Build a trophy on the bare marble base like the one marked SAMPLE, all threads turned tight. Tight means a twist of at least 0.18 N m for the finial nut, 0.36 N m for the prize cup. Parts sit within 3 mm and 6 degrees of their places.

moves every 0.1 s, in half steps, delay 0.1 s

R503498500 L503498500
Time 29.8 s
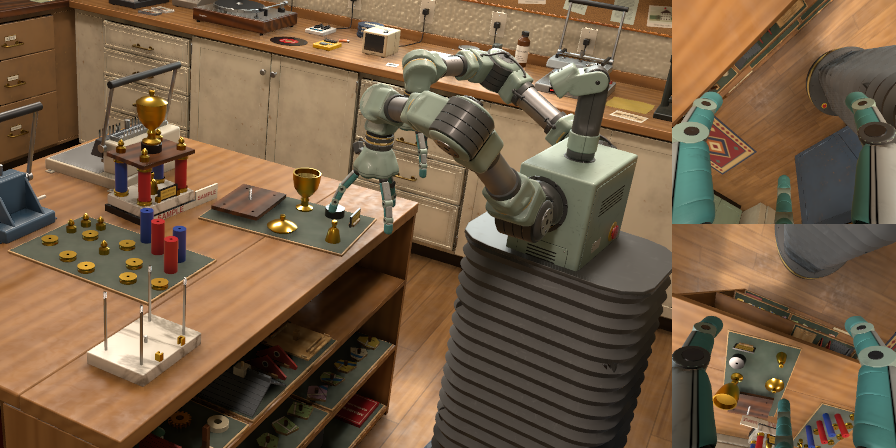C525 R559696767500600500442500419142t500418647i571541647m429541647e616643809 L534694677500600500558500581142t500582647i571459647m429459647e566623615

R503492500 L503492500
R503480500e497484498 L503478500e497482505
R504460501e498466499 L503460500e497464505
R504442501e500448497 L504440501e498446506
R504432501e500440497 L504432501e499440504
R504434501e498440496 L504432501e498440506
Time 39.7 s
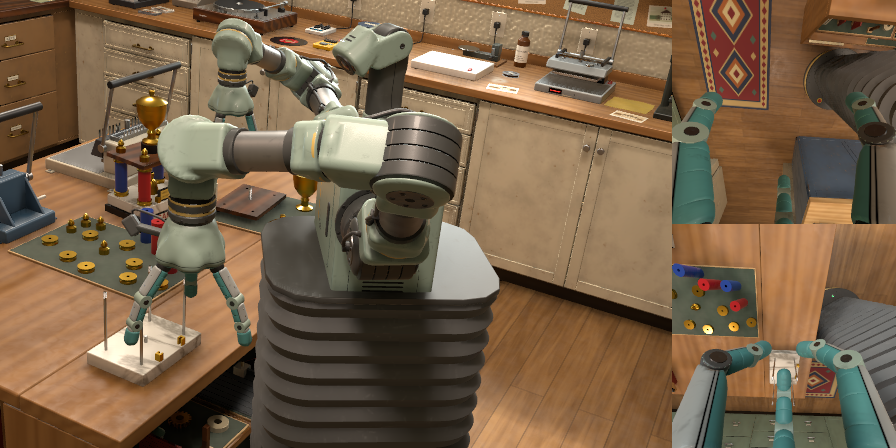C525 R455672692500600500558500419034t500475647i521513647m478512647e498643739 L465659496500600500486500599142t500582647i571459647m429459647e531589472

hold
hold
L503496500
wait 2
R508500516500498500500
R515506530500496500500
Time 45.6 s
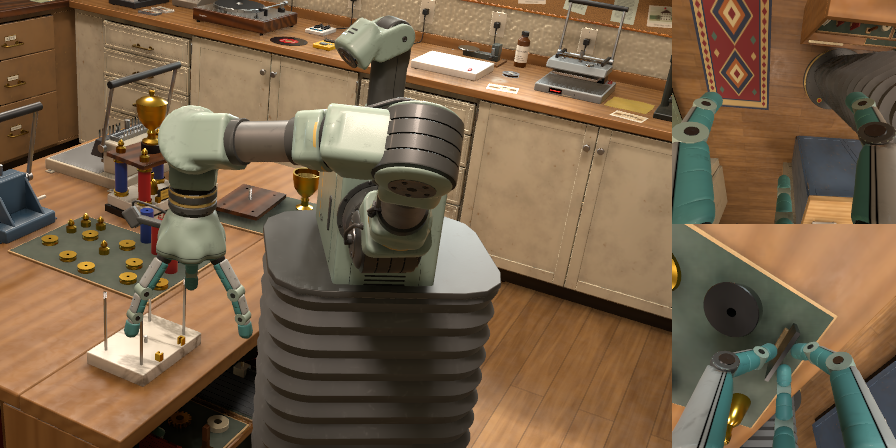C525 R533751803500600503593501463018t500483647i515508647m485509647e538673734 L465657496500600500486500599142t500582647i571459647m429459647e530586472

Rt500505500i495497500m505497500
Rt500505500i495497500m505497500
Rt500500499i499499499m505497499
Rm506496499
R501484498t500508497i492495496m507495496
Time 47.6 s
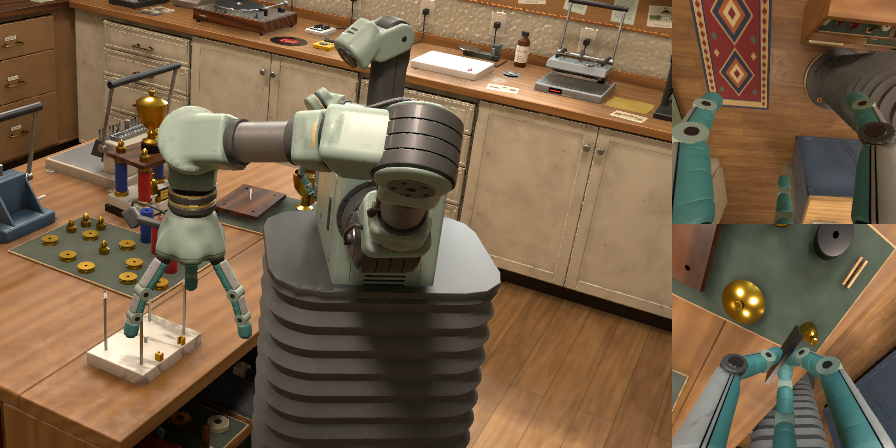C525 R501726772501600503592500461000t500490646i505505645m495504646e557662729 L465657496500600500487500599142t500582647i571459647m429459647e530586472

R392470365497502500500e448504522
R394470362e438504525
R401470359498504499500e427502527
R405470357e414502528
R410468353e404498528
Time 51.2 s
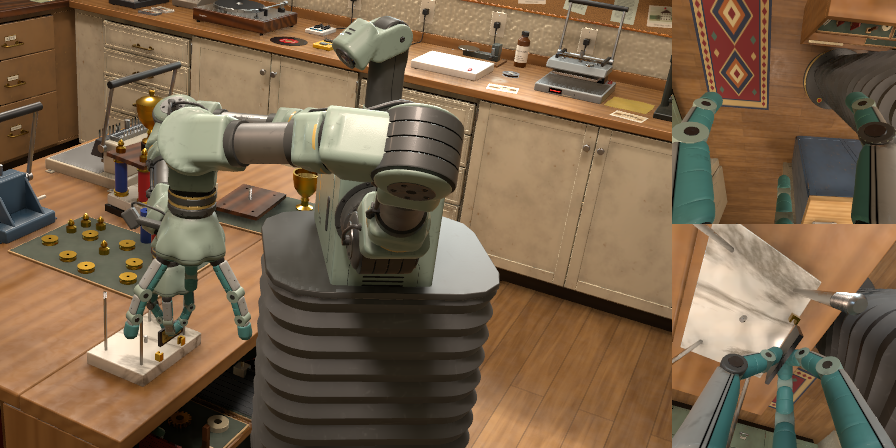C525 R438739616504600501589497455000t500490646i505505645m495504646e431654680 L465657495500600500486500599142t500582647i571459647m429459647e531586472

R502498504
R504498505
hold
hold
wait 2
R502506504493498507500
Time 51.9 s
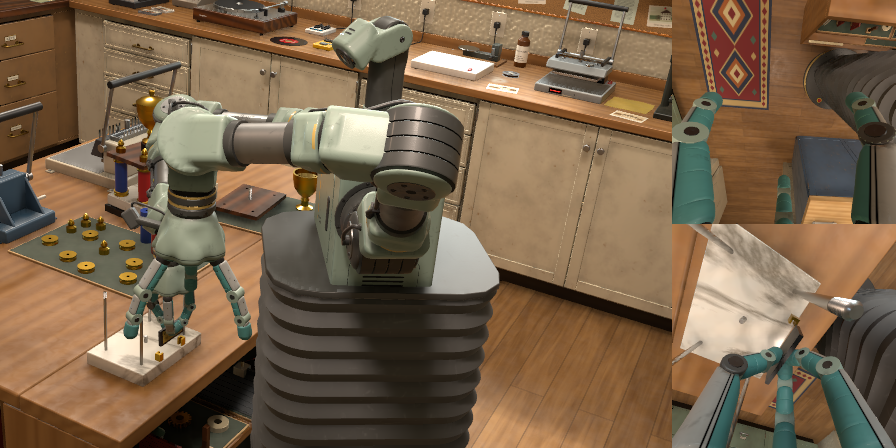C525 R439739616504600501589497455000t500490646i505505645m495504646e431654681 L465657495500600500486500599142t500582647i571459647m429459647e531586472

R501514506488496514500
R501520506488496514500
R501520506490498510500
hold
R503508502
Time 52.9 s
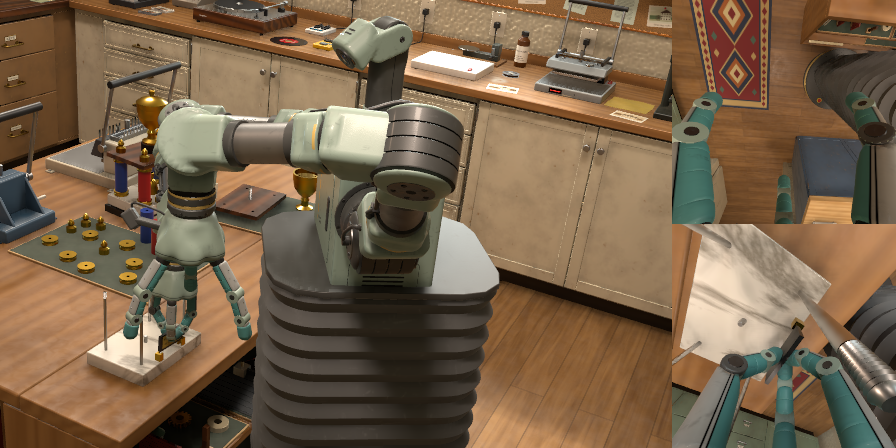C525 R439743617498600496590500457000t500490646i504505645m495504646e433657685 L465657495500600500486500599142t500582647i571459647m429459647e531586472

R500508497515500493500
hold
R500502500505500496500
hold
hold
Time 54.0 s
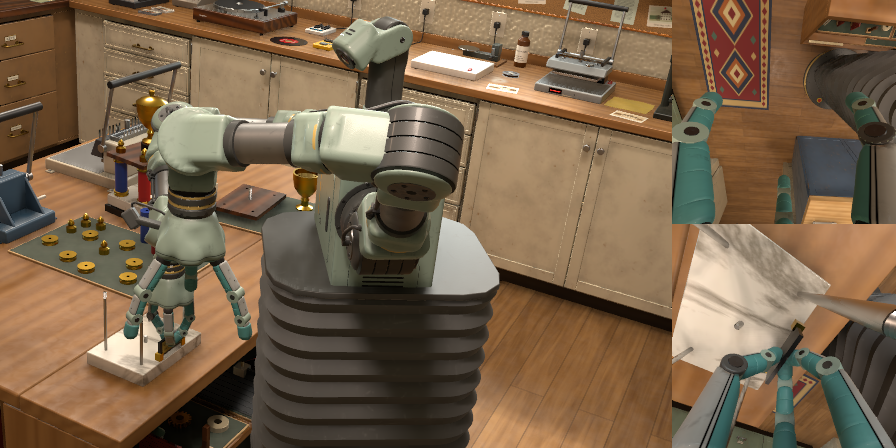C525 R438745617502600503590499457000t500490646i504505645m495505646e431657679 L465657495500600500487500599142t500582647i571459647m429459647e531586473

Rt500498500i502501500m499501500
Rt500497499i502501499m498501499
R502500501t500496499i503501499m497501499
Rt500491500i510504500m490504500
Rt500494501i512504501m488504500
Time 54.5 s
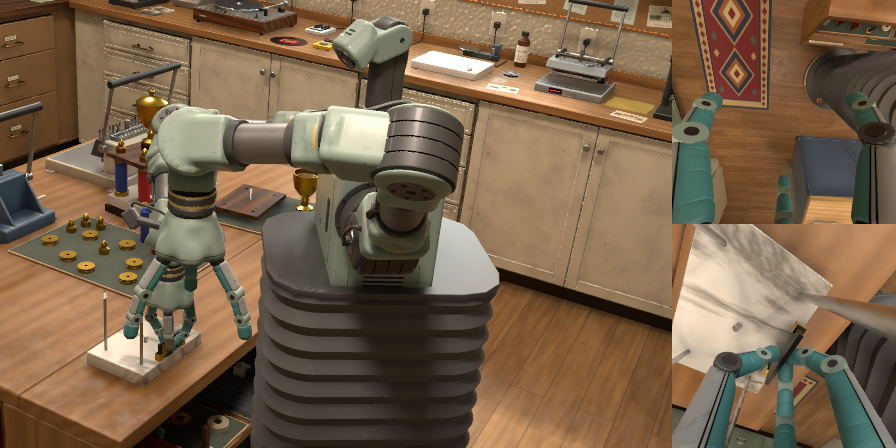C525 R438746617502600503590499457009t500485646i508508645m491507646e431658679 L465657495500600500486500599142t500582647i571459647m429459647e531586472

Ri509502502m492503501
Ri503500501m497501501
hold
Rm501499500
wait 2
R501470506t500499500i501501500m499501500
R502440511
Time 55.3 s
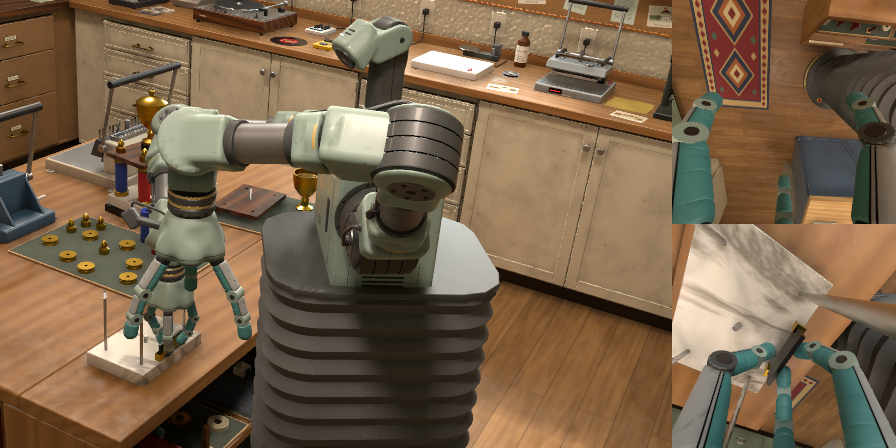C525 R438746617502600503590499457024t500480647i517510646m482510647e431658679 L465657495500600500486500599142t500582647i571459647m429459647e531586472

R502400521
R506372533e510406541 Le494498501
R507352546
R509346557
R512366577
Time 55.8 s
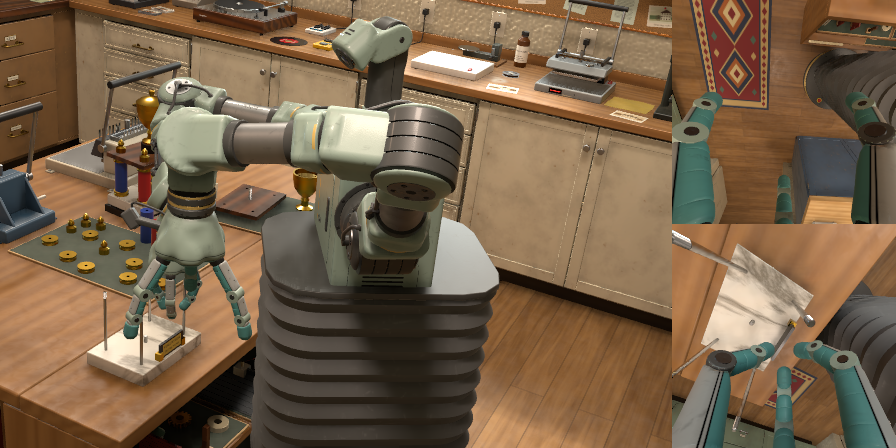C525 R438726621502600503590500457026t500479647i518511647m481511647e432646685 L465657495500600500486500599142t500582647i571459647m429459647e531586473

R514392595
R516432624
R520464646500500500500
R524492661e629500647
R528510669e645518641
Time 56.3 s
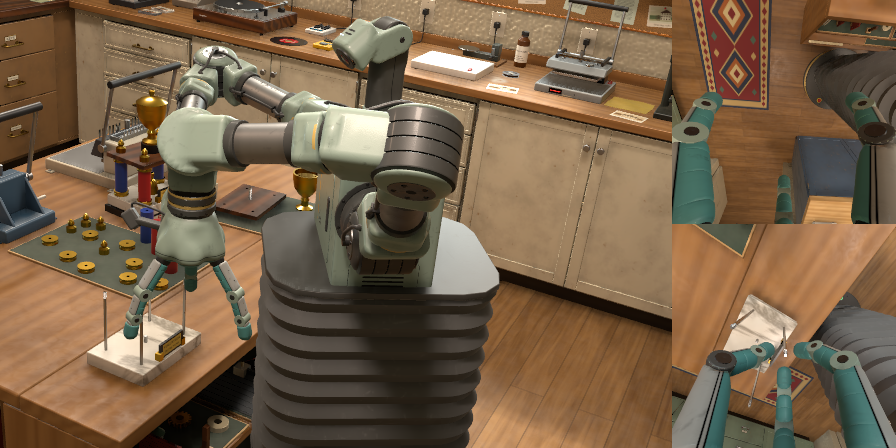C525 R441709642502600502590499457027t500479647i518511647m481511647e446632706 L465657495500600500486500599142t500582647i571459647m429459647e531586473

R532518669e659534632
R536522667500500500500e675550623
R542524666e685568606
R547526665
R556526664502500501500
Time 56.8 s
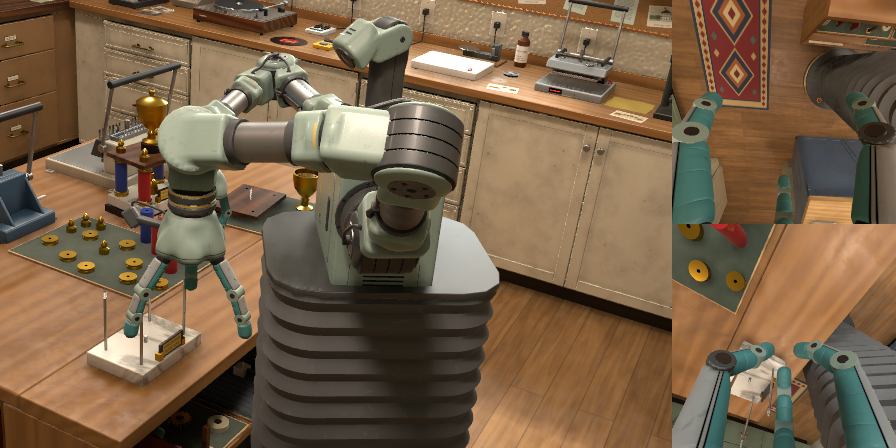C525 R447713675502600501590499457027t500479647i518511647m481511647e477639732 L465657496500600500486500599142t500582647i571459647m429459647e531586473

R560526662
R569524659500500503500
R574526655
R583524654e673548490
R588524650
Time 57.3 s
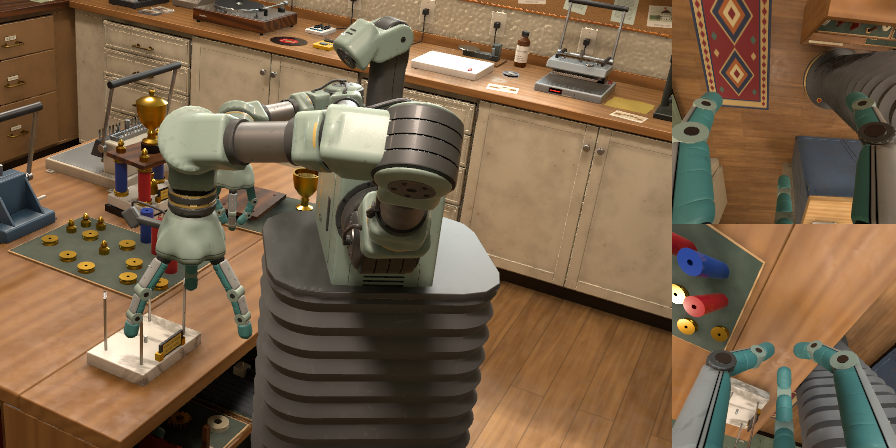C525 R459718706500600501590500456027t500479647i518511647m481511647e516654740 L465657496500600500486500599142t500582647i571459647m429459647e531586473

R596524646
R602524640
R607524636500500500500e623500464
R612524633e610496462
R616524631e595496462
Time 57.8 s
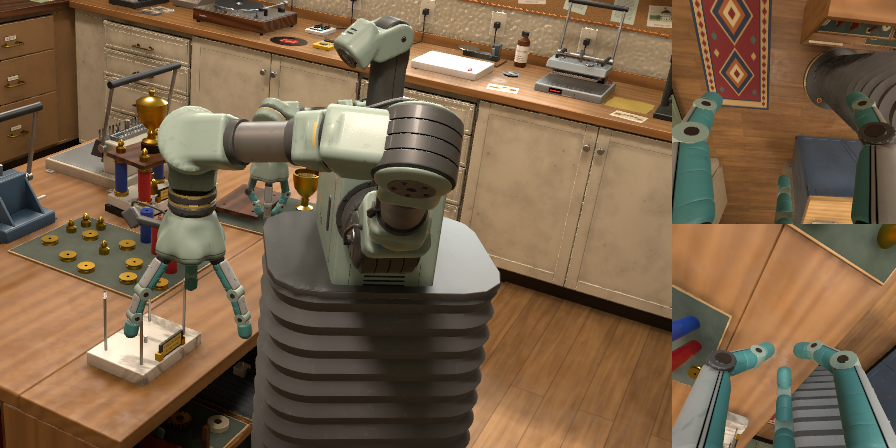C525 R477724733500600500590500456027t500479647i518511647m481511647e545658735 L465657496500600500486500599142t500582647i571459647m429459647e530586473

R619522626e585494462
R622522622e571496465
R624524619e563498466
R625526615e550502471
R621528607500500500500
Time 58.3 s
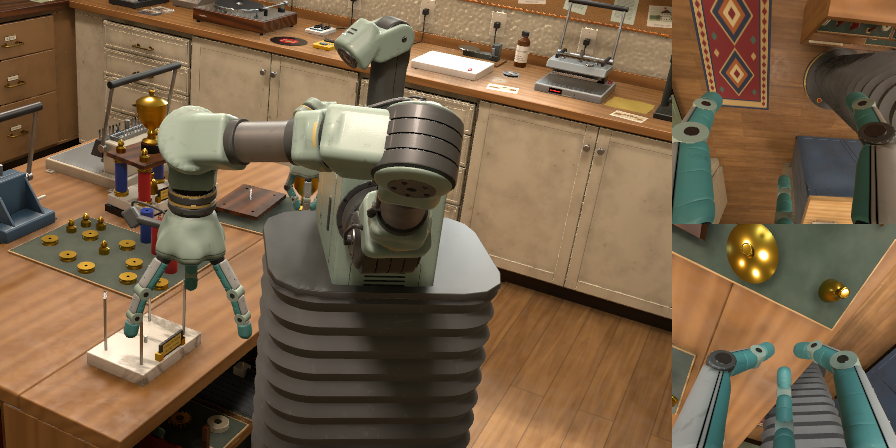C525 R500729757500600500590500456027t500479647i518511647m481511647e561657728 L465657496500600500486500599142t500582647i571459647m429459647e530586473

R605530591
R583528570
R552520544
R528510522
hold
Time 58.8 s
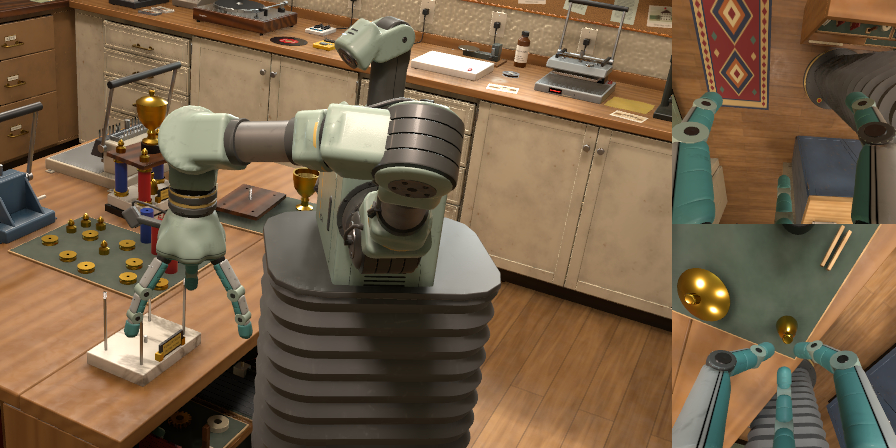C525 R517734772500600499590500456027t500479647i518511647m481511647e566658725 L465657496500600500486500599142t500582647i571459647m429459647e530586473

hold
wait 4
R500498497
hold
hold
hold
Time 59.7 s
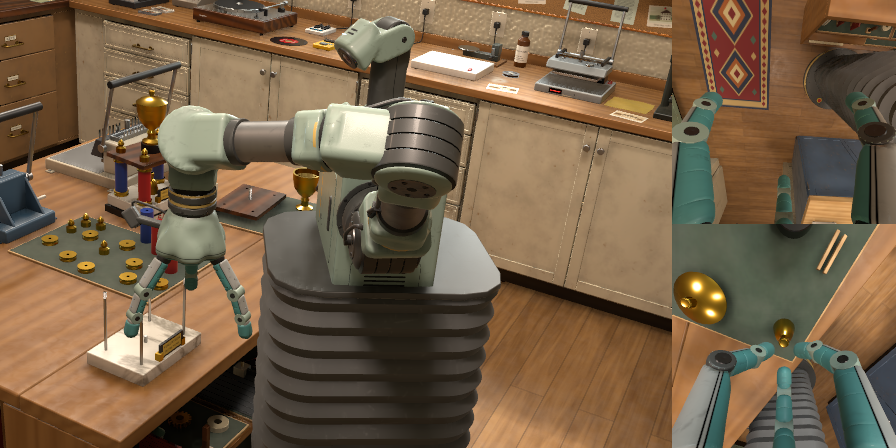C525 R518734773500600500590500456027t500479647i518511647m481511647e566658725 L465657496500600500486500599142t500582647i571459647m429459647e530586473

hold
R503520500
R502544501t500505500i497498500m504498500
R503560502t500506500i496497500m505497500e490544498
R502562501t500506500i496497500
R502544501t500506500i496497500m505497500
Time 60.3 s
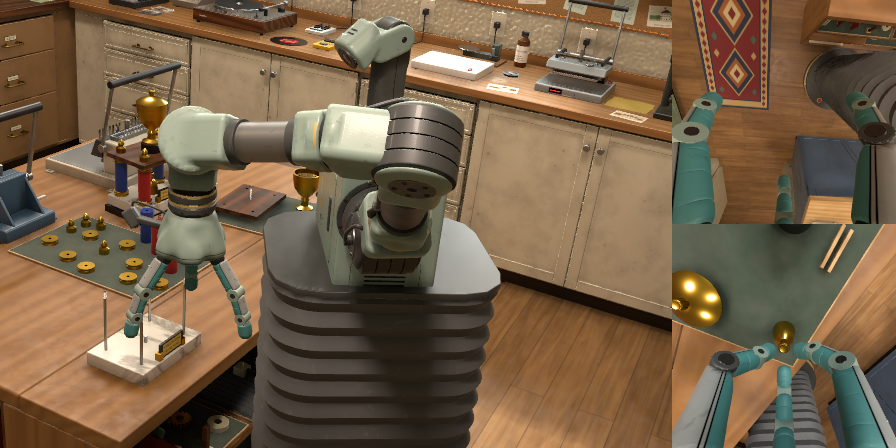C525 R518740773500600500590500456020t500483647i516509647m484510647e565661725 L465657496500600500486500599142t500582647i571459647m429459647e530586473

Rt500506500i495498500m505497500
R501508498t500500499i495498500m505497500
Rt500502499i498499499m502499499
Rt500507496i492495495m509495494
Rt500514494i486492491m515492490
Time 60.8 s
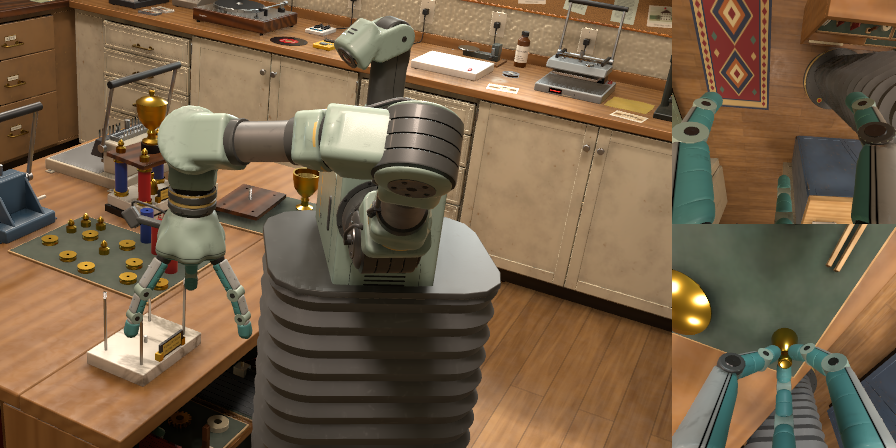C525 R518745773500600500590500456011t500487647i512507647m488507648e564665725 L465657496500600500486500599142t500582647i571459647m429459647e530586473

R500494497t500516492i481489488m519489487
R490476486
R477454469
R453440442
R431436414e510472500
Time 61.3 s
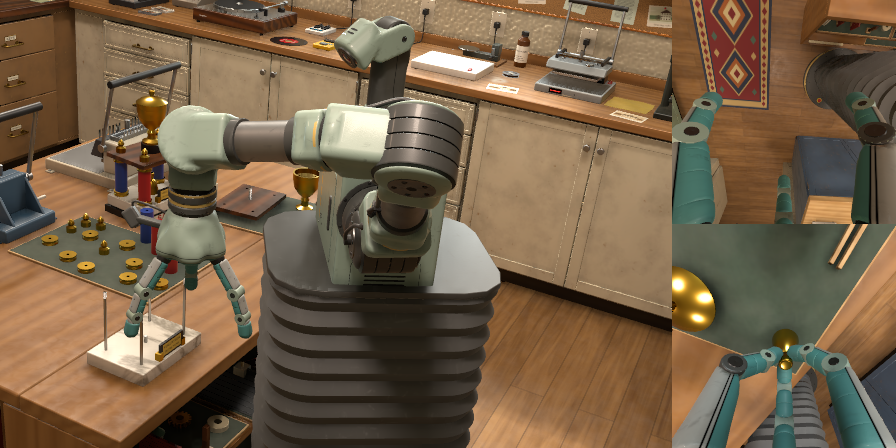C525 R516743772500600500590500456008t500490646i512506646m489507646e565664725 L465657496500600500486500599142t500582647i571459647m429459647e530586473

R411440391e495482507
R400448378e485492511
R396454370e469496520
R395458368e454500527
R396460366e438504532
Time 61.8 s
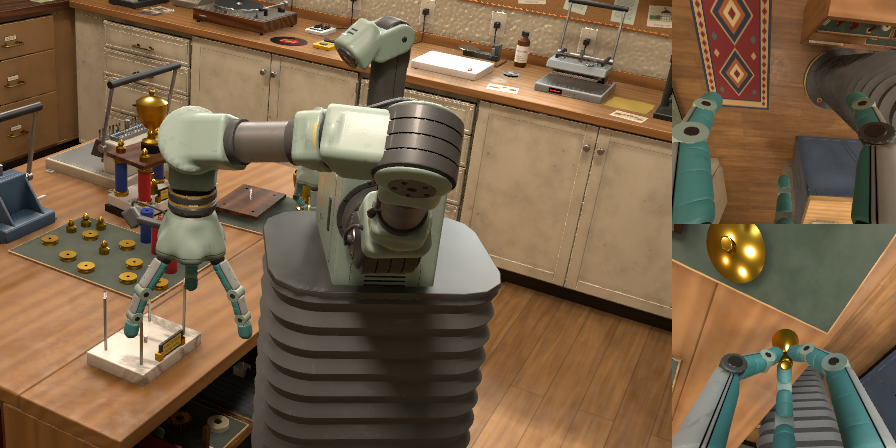C525 R500733753500600500590500456008t500490646i512506646m489507646e563660726 L465657496500600500486500599142t500582647i571459647m429459647e530586473

R396460366e425502538
R399460363e408504540
R401460362e392504542
R404460359e374502541
R406460358e358492539
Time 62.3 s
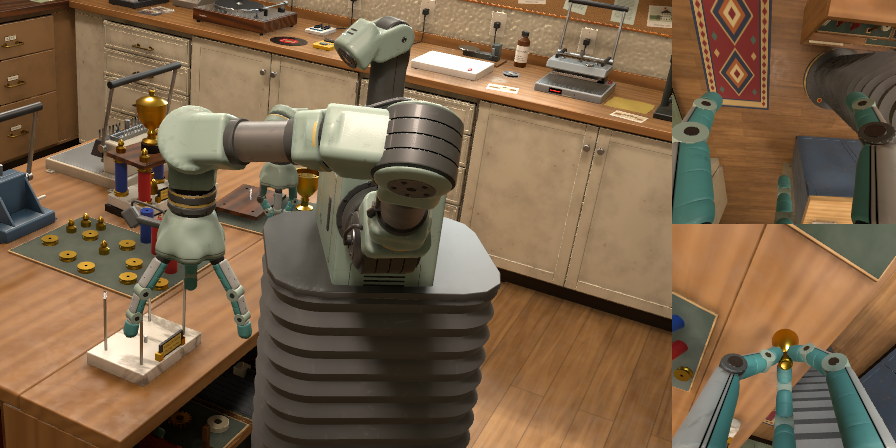C525 R479726727500600500590500456008t500490646i512506646m489507646e549661734 L465657496500600500486500599142t500582647i571459647m429459647e530586473

R409460358e344484534
R412458357e325464526
R416458355e309436515
R418458352
R422460350497500500500
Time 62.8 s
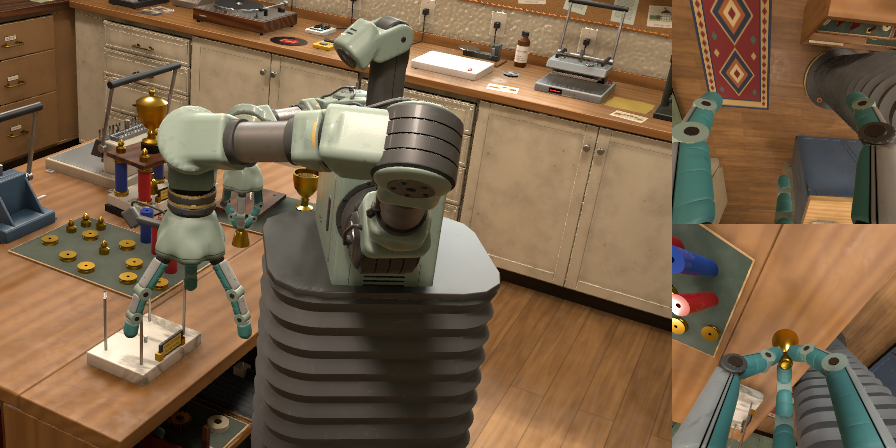C525 R461718700500600501590500456008t500490646i512506646m489507646e518656740 L465657496500600500487500599142t500582647i571459647m429459647e530586473

R423460348
R426460348
R428460345e303418408
R430462343t500513493i481490488
R431464344498500499500
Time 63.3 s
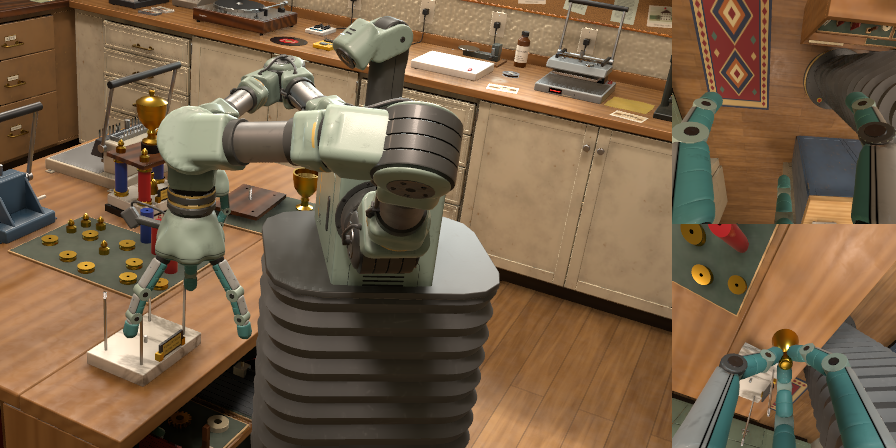C525 R445711671500600500590500457008t500490646i512506646m489507646e478639732 L465657496500600500487500599142t500582647i571459647m429459647e531586473

R434472346
R438488351
R446522364
R454558382e402528385
R461594402e419554396
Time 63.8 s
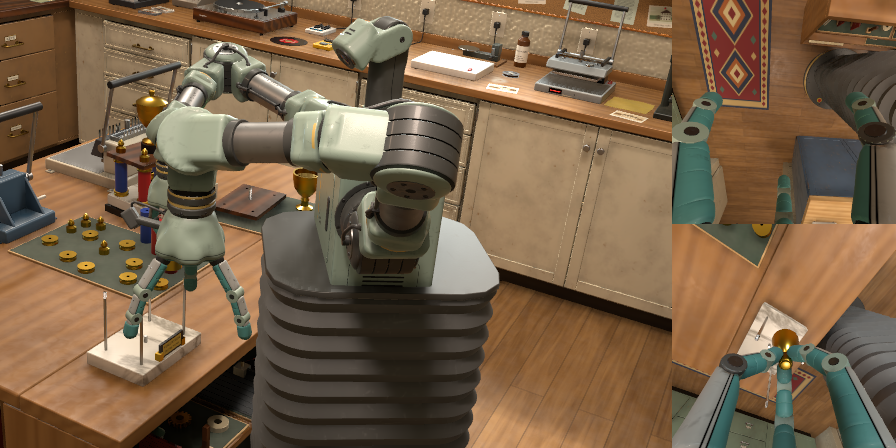C525 R432707642501600500590499457008t500490646i511506646m489507646e448631708 L465657495500600500487500599142t500582647i571459647m429459647e531586473

R467614418e434570410
R474610436e449574423
R481594450e464564440
R490560469
hold
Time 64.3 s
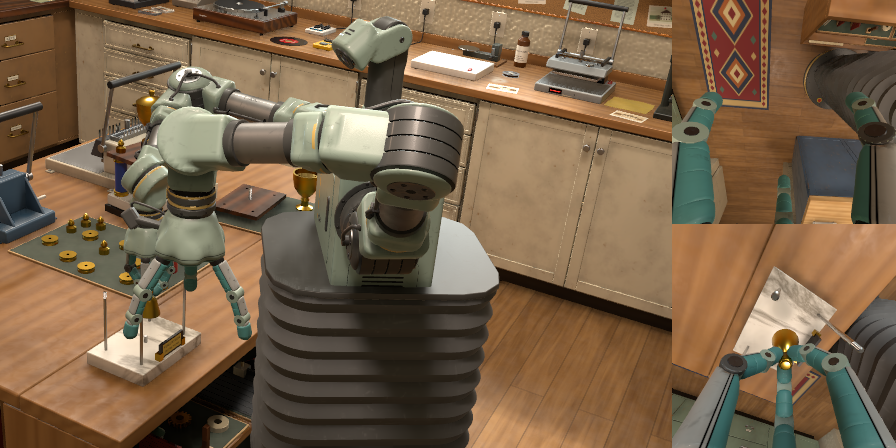C525 R425727626501600500590499457008t500490646i511506646m489507646e435643691 L465657495500600500486500599142t500582647i571459647m429459647e531586473

R501510496
hold
hold
hold
hold
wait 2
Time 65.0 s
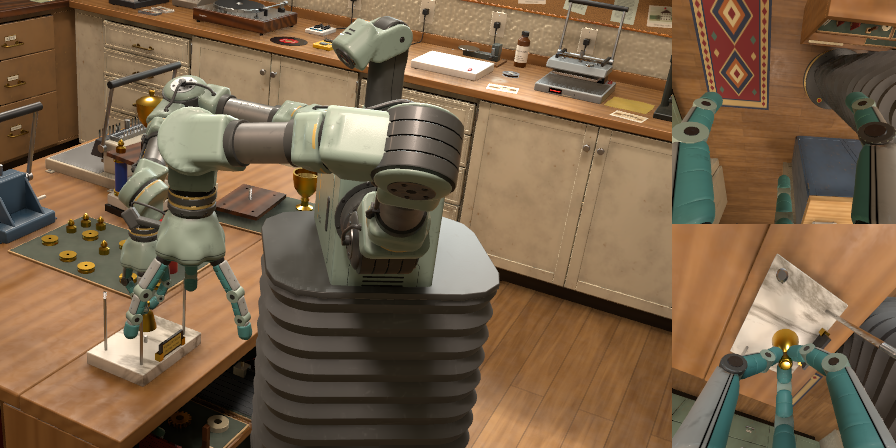C525 R424731624501600500590499457008t500490646i511506646m489507646e434645688 L465657495500600500486500599142t500582647i571459647m429459647e531586473

R502498504
hold
hold
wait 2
R502510504499500502500
R502524504
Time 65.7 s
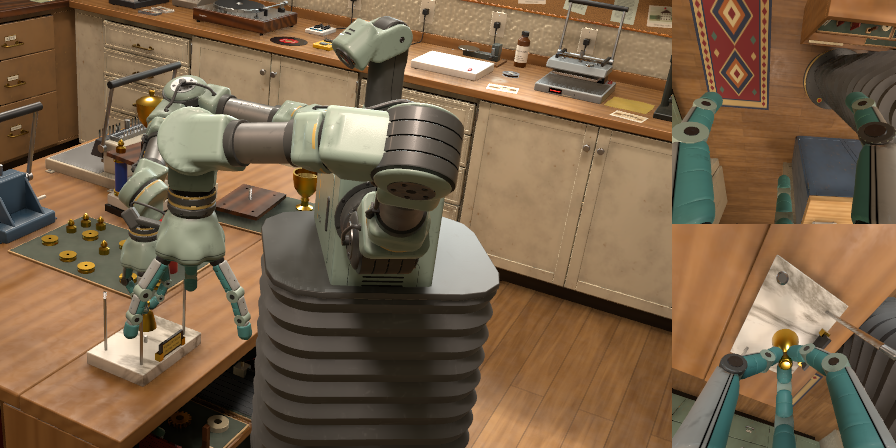C525 R424731624501600500590499457008t500490646i511506646m489507646e434645689 L465657495500600500486500599142t500582647i571459647m429459647e531586473

R501532506498500503500i480490487
R502532504
R500528503
R503524502
R503516502
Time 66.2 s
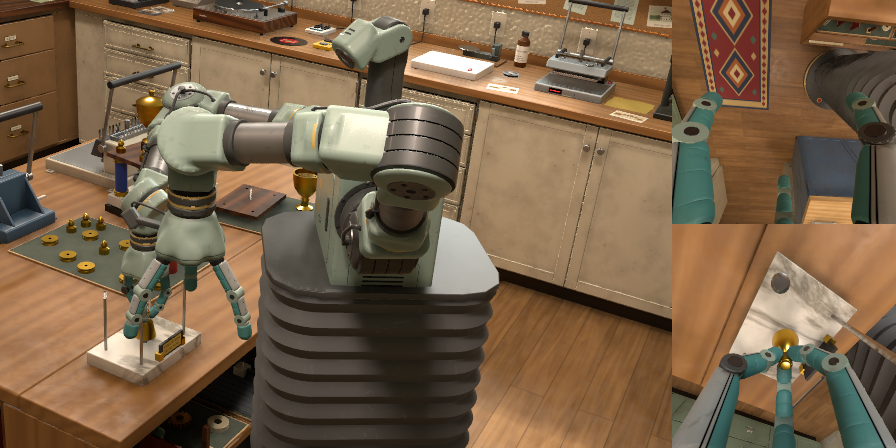C525 R424737624499600499590500457008t500490646i511506646m489507646e434649689 L465657495500600500486500599142t500582647i571459647m429459647e531586473

R502508501
hold
hold
hold
R502504501
R503510502t500510496i485492491m514492492
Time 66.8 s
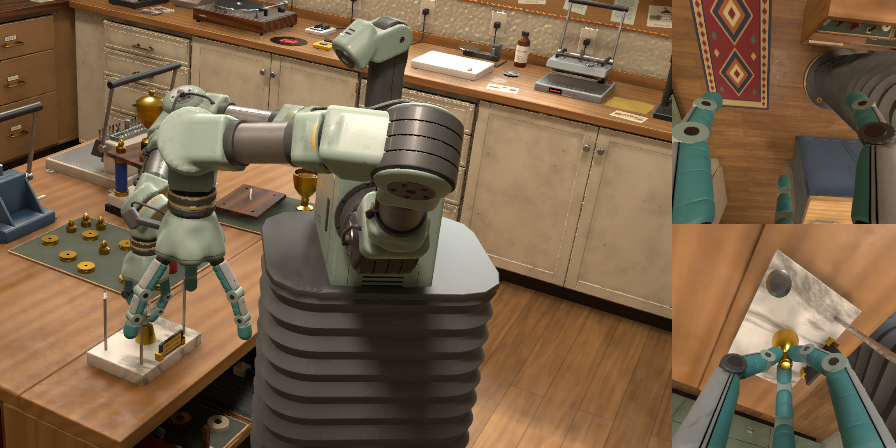C525 R424739624499600499590500457008t500490646i511506646m489507646e434651689 L465657495500600500486500599142t500582647i571459647m429459647e531586473

R503512502t500503498i495497497m505497497
Rt500499500i501500500m499500500
R502502501t500498500i502501500m498501500
Rt500497500i503502500m498501500
Rt500496500i503502500m497502500
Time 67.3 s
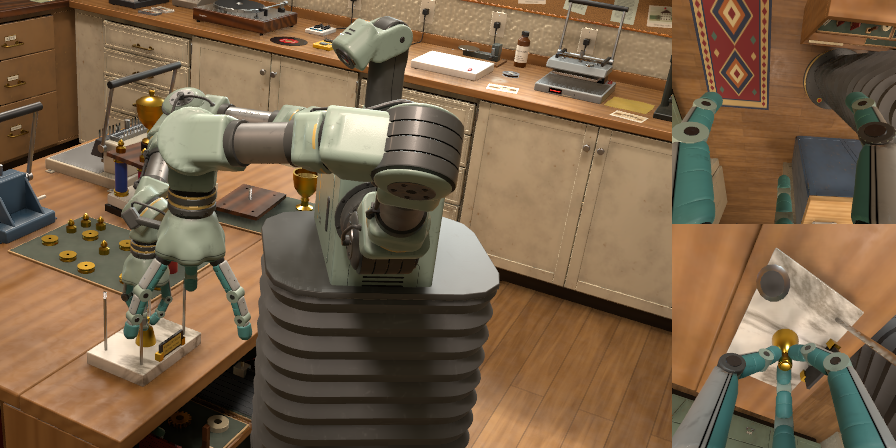C525 R424741624499600499590500457012t500488647i513507646m487508647e434652689 L465657495500600500486500599142t500582647i571459647m429459647e531586473

Rt500492500i506503500m494504500
Rt500493500i504503500m495503500
Rt500495500i503502500
hold
Rt500499500
hold
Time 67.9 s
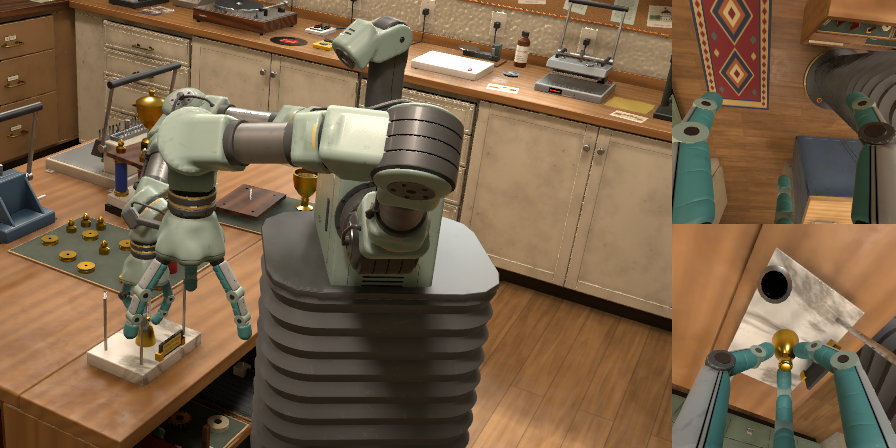C525 R424741625499600499590500457026t500479646i518511646m481511647e434652689 L465657495500600500486500599142t500582647i571459647m429459647e531586473

hold
R500470507t500491500i508504500m493504500
R497438515500498500500t500488500i511506500m490506500
R492398529500494500500m491505500
R488374545500492500500t500495500
R482364563500488500500e539404559
R475372580500484500500
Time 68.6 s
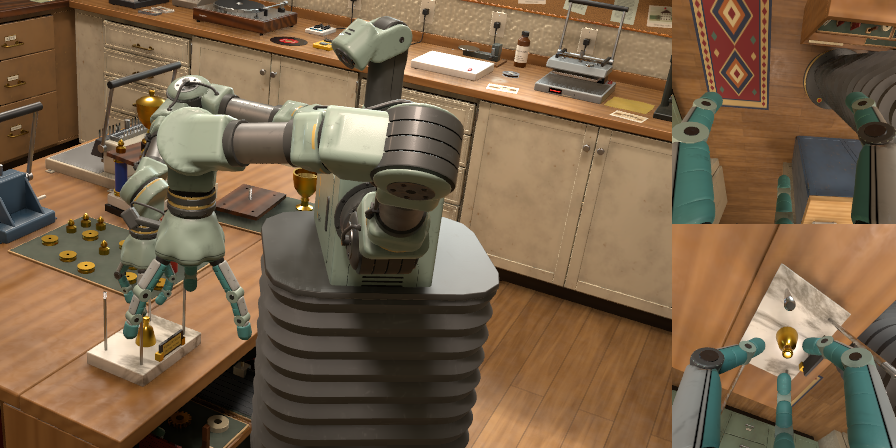C525 R423729628499600499591500459050t500467647i529516646m472517647e436644693 L465657495500600500486500599142t500582647i571459647m429459647e531586473

R470406599501480498500
R463448611501478498500
R457498627501474498500
R452538638502472501500
R450566644502470501500
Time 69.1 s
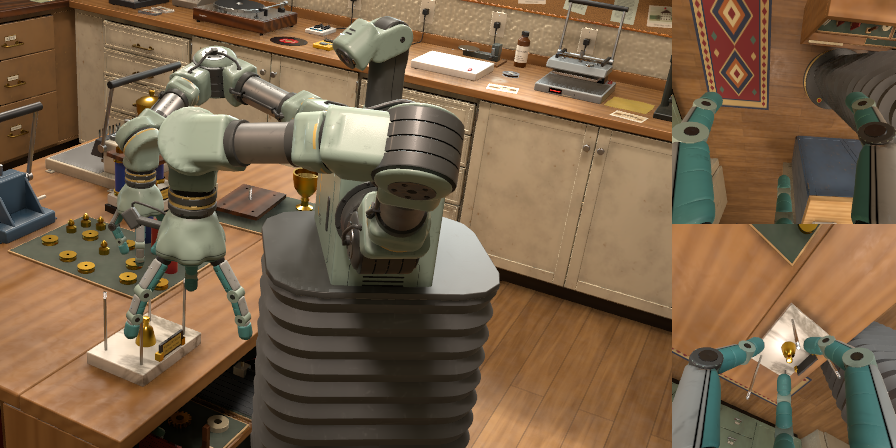C525 R416713646500600499596500470051t500466647i530517646m471517647e447633707 L465657495500600500486500599142t500582647i571459647m429459647e531586473

R452584645502470501500
R452590645502472501500
R453592643502472501500e525544527
R455592640502472501500e513544516
R457590631502472501500e503542507
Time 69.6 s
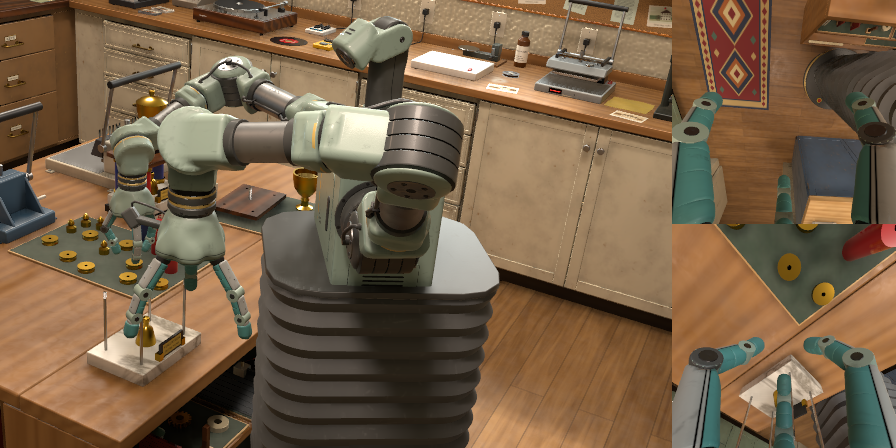C525 R407728673500600499599500489052t500466647i530517646m471517647e455641717 L465657496500600500486500599142t500582647i571459647m429459647e531586473

R464580614502476501500
R471566590502482501500
R483540559502488501500
hold
R498504510
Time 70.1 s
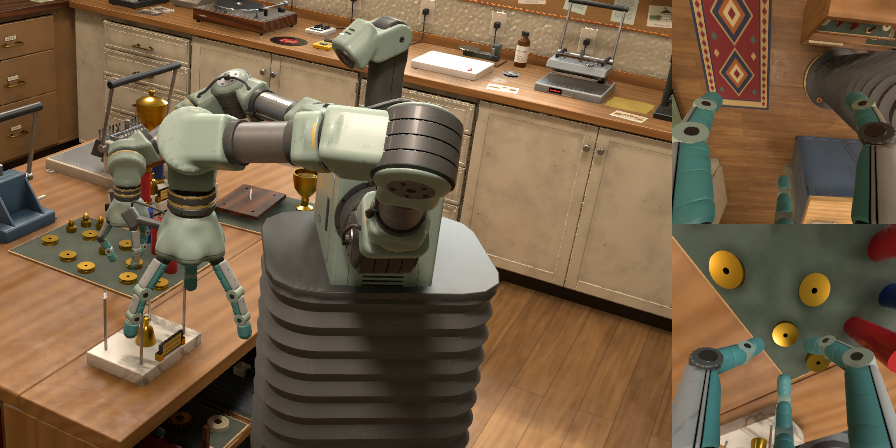C525 R400743694501600499600499504052t500466647i530517646m471517647e456648718 L465657496500600500487500599142t500582647i571459647m429459647e531586473

hold
hold
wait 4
R502496497
hold
hold
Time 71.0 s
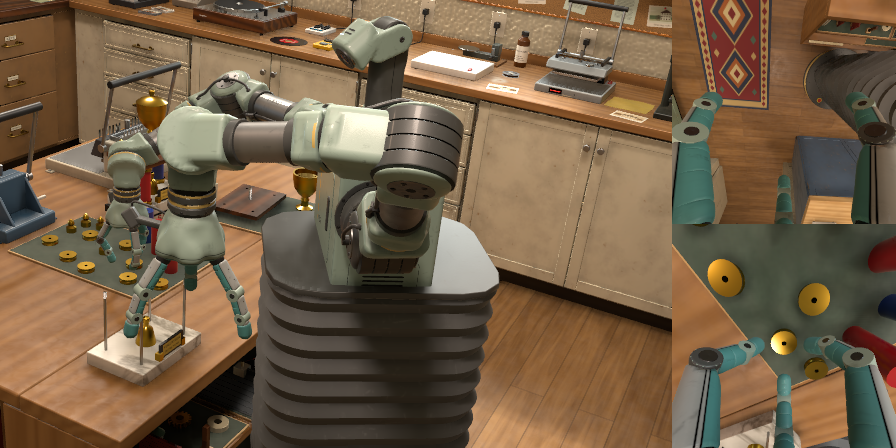C525 R399744696500600500600500505052t500466647i530517646m471517647e456649718 L465657496500600500486500599142t500582647i571459647m429459647e531586473

hold
R503498500
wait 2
R503522500
R504548498t500504500i497498500m504498500
R504566498t500511500i490494500m510494500
R504566498t500504499i495498499m505497499
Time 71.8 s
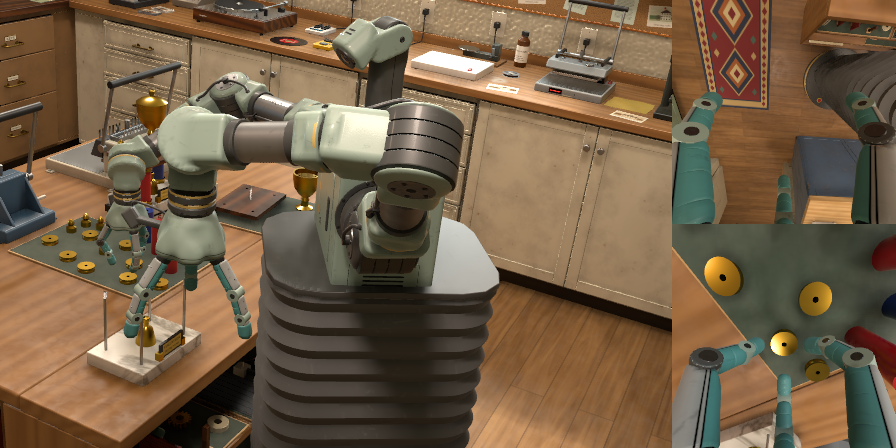C525 R399747695500600500600500505050t500467647i529517646m472517647e455650717 L465657496500600500486500599142t500582647i571459647m429459647e531586473

R504546498t500502500i499499500m502499500
Rt500502500i498499500m501499500
R503508500t500507498i492496498m508495497
Rt500512496i485492494m515491494
Rt500515494i482489491m519489490
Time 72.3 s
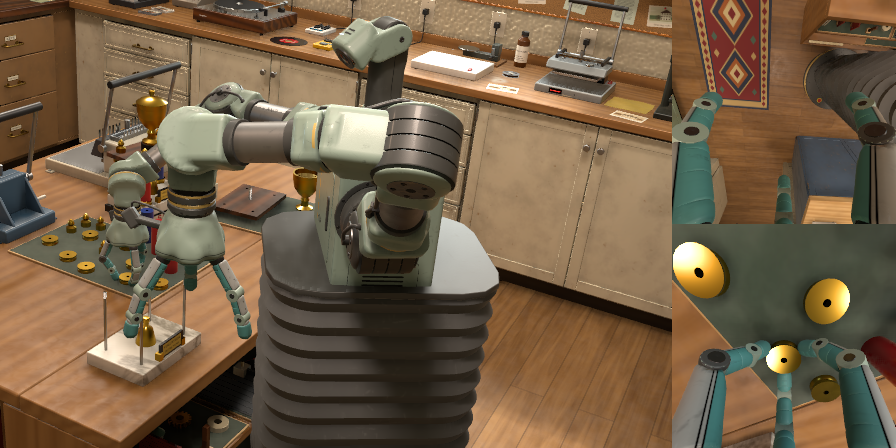C525 R399755695500600500600500505035t500475646i523513646m478513646e453655715 L465657496500600500487500599142t500582647i571459647m429459647e531586473

Ri483490492m519490491
R503498500
R505478489i483491492
R511452474m518489491
R518420449502498501500
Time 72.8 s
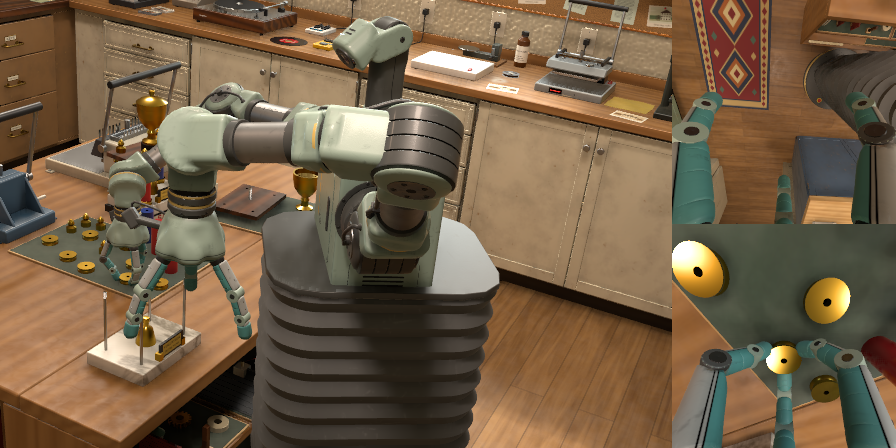C525 R400755695500600500600500505032t500476646i521512645m479513646e454655715 L465657496500600500486500599142t500582647i571459647m429459647e531586473

R526398425
R532386405500496500500
R536382393e491436491
R536382386500496500500e484432481
R538382383500496500500e480436476
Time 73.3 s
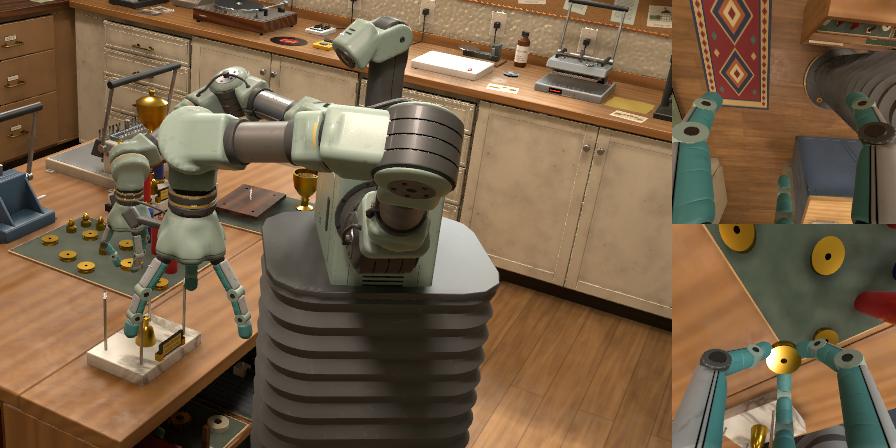C525 R404738681499600500600501507032t500476646i521512645m479512646e455645717 L465657496500600500486500599142t500582647i571459647m429459647e531586473

R540384381500496500500e474438467
R540386381
R541394375498496499500
R543408369500496497500
R549432358501494498500
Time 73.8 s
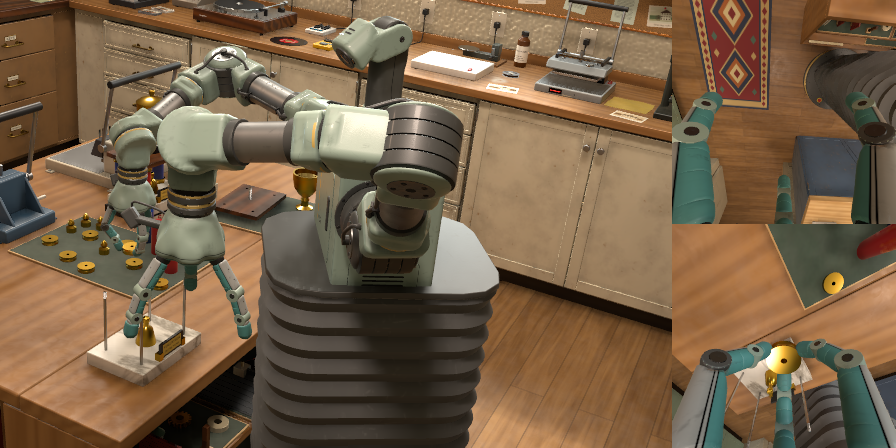C525 R410716658499600500600501509032t500476646i521512645m479512646e450633711 L465657496500600500486500599142t500582647i571459647m429459647e531586473

R550458349
R552478343500494500500
R551492340e430492377
R551500345498494499500
R549506354
